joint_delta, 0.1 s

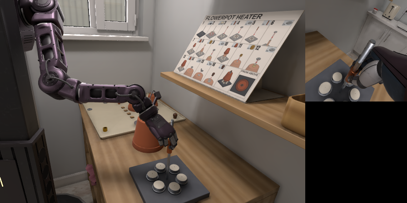R joints -41 8 99 78 20 -54 60, -237 -603 958, 18 -28 -94, -84 -55 1, 10, tips 13 28 104, 20 50 105, 5 50 105, -8 36 47, -18 35 43. Torso joints 848. Base. Camera -762 -467 1319, 92 -13 -37, -12 -99 5

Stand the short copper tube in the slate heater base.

R523511488434481558496490t504517494i497486494m500497499r500500500l501499501
